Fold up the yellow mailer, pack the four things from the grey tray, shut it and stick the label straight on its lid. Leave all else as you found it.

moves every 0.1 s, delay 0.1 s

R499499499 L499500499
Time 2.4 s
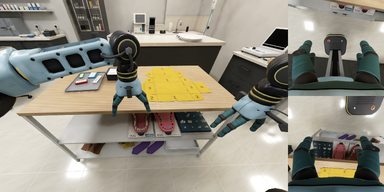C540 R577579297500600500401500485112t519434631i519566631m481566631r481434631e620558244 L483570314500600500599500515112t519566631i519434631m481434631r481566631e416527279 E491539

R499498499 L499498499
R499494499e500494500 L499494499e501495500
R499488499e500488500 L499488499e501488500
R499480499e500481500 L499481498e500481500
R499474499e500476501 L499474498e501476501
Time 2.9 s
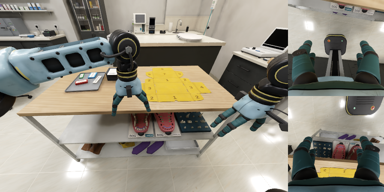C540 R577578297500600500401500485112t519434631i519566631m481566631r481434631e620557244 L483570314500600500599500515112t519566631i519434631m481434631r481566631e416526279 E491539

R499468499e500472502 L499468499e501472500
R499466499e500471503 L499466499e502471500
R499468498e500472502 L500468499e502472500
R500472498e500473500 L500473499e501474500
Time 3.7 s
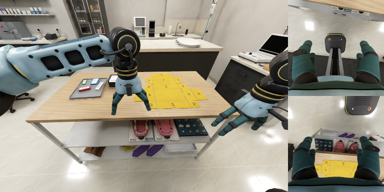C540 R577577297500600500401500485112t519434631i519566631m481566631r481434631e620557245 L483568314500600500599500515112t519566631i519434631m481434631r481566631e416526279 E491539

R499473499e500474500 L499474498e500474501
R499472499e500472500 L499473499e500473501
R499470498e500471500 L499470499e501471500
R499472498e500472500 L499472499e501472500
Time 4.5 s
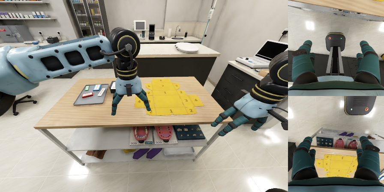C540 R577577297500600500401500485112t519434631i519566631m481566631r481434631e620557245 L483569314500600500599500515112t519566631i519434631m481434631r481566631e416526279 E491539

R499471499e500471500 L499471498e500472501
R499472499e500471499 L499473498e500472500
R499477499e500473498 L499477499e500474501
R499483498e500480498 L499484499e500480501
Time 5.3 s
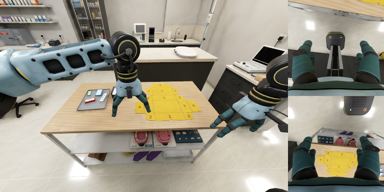C540 R577579297500600500401500485112t519434631i519566631m481566631r481434631e620558244 L483571314500600500599500515112t519566631i519434631m481434631r481566631e416527279 E491539

hold
hold
B501498499
B506492497
R500499499 B513481494
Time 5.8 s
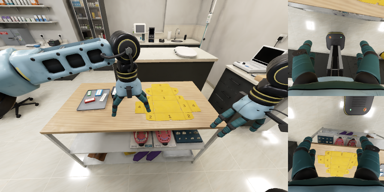C540 R577579297500600500401500485112t519434631i519566631m481566631r481434631e620558244 L483570314500600500599500515112t519566631i519434631m481434631r481566631e416527279 E491539

B520470491
B526461488
B532454485
B535448484
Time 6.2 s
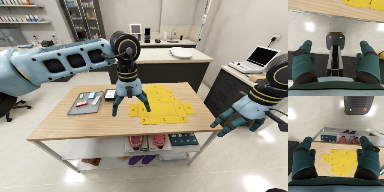C540 R578579297500600500401500485112t519434631i519566631m481566631r481434631e619558243 L483570314500600500599500515112t519566631i519434631m481434631r481566631e414527277 E491539

B537445483
B537444483
B537446482
B534449484
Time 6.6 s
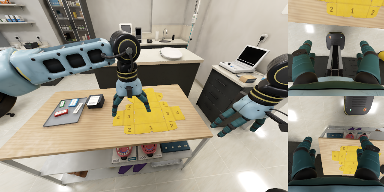C540 R577579297500600500401500485112t519434631i519566631m481566631r481434631e618558242 L483570313500600500599500515112t519566631i519434631m481434631r481566631e413527276 E491539

B530455486
B525463489
B519473491
B512483494
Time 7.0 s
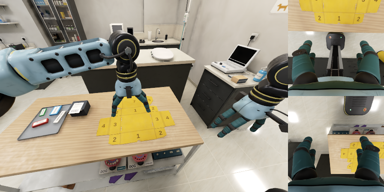C540 R577579296500600500401500485112t519434631i519566631m481566631r481434631e618558242 L482570313499600500599501515112t519566631i519434631m481434631r481566631e412527276 E491539

hold
hold
hold
hold
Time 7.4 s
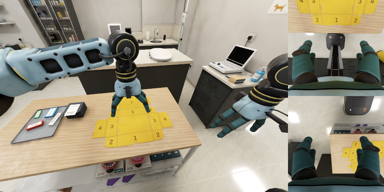C540 R577579296500600500401500485112t519434631i519566631m481566631r481434631e620558244 L482570313500600500599500515112t519566631i519434631m481434631r481566631e415527278 E491539

hold
hold
E506509
E521529
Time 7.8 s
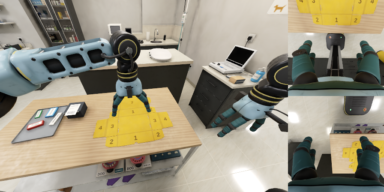C540 R577579297500600500401500485112t519434631i519566631m481566631r481434631e620558243 L483570314500600500599500515112t519566631i519434631m481434631r481566631e415527279 E491539

E535549
E539554
E528540
hold
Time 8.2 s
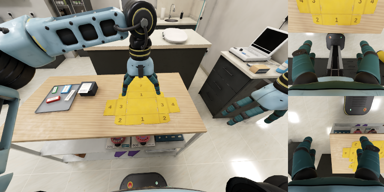C550 R586574288500600500400500497112t519434631i519566631m481566631r481434631e622554230 L494566316500600500600500503112t519566631i519434631m481434631r481566631e423522291 E498549

hold
hold
hold
hold
hold
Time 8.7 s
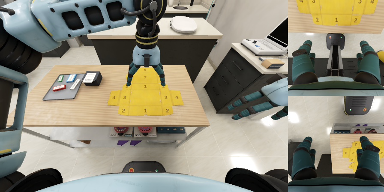C553 R588573286500600500400500501112t519434631i519566631m481566631r481434631e622552226 L497565317500600500600500499112t519566631i519434631m481434631r481566631e425521293 E500552

hold
L501500497499500498500
L507503494497499495500e499502501
L515506488493498489500e498503501
L525508482488496483500e497505502
L535507476483494477500e495507502
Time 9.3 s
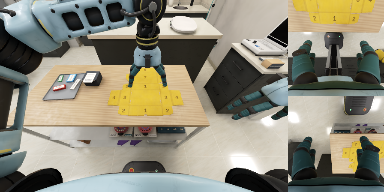C553 R588573286500600500400500501112t519434631i519566631m481566631r481434631e622552226 L500566316504600497600496500112t519566631i519434631m481434631r481566631e425522294 E500552

L544503472478490471500e493510503
L552496470473485466500e491512503
L557487473468479462500e489515504
L559476481463472459500e487516503
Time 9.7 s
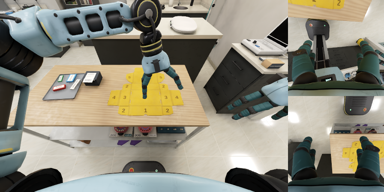C553 R588573286500600500400500501112t519434631i519566631m481566631r481434631e622552226 L514567307533592477594469513112t519566631i519434631m481434631r481566631e423524294 E500552

L556466496459464459500e485518503
L550460517454456460500e485520503
L538462542450448463500e484523503
L522474567446440468500e483524502
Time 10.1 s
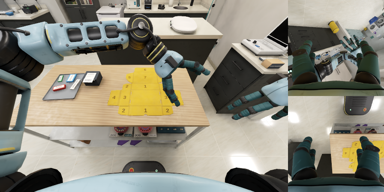C553 R588573286500600500400500501112t519434631i519566631m481566631r481434631e622552226 L534557303577553465561450561112t519566631i519434631m481434631r481566631e419529295 E500552

L501496588443434474500e483524501
L479525600441430482500
L455558600440428491500e483524499
L433589586439428500500e483524498
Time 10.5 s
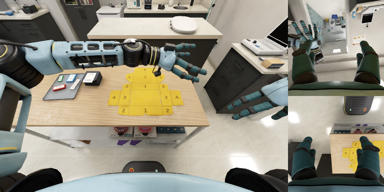C553 R588573286500600500400500501112t519434631i519566631m481566631r481434631e622552226 L539552329598515510491495599112t519566631i519434631m481434631r481566631e414536296 E500552

L413612562439430509500e484521497
L396621535438431513500e482520495
L378609515434427508500e477519491
L366587498433421499500e467520484
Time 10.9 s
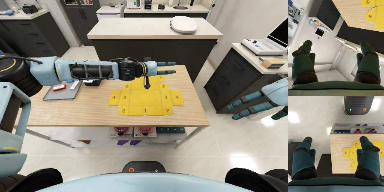C553 R588573285500600500400500501112t519434631i519566631m481566631r481434631e622552226 L515584355567544560426548547112t519566631i519434631m481434631r481566631e408543295 E500552

L364565482436417492500e462521479
L375548465441419492500e461520475
L393535453448427494500e466517475
L414523447455439497500e472513477
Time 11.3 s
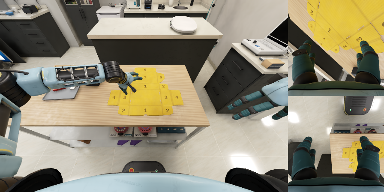C553 R588573285500600500400500501112t519434631i519566631m481566631r481434631e622552226 L471610352518586548435547440112t519566631i519434631m481434631r481566631e396550288 E500552

L435513449463451500500e478510480
L453506457471464501500e485508485
L469502468480475502500
L482501481488486501500
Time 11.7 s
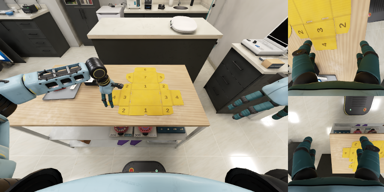C553 R588573286500600500400500501112t519434631i519566631m481566631r481434631e622552226 L447616336502599511487511401112t519566631i519434631m481434631r481566631e388554281 E500552

L491500490494493501500
hold
hold
hold
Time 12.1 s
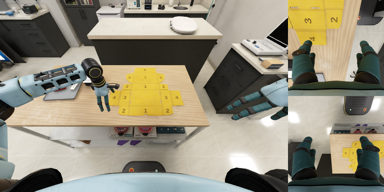C553 R588574286500600500400500501112t519434631i519566631m481566631r481434631e622553226 L442617331500600500499500400112t519566631i519434631m481434631r481566631e386555279 E500552

hold
hold
hold
L499499498
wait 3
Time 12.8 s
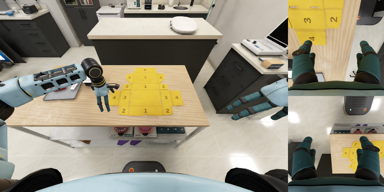C553 R588574286500600500400500501112t519434631i519566631m481566631r481434631e622553226 L442617331500600500499500400112t519566631i519434631m481434631r481566631e386555279 E500552

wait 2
R500501500500502501500
R500503501500505502500e500504500
R501505502500509503500
R501507504500512504500e499509501
R501509506500514505500e500511500
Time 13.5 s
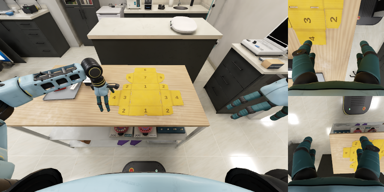C553 R588574286498600500400498505112t519434631i519566631m481566631r481434631e622553226 L442617331500600500499500400112t519566631i519434631m481434631r481566631e386555279 E500552

R500512507500517506500e499513501
R500515509499519508500e499516501
R498517511499522509500e498517503
R496520513498523510500e498519504
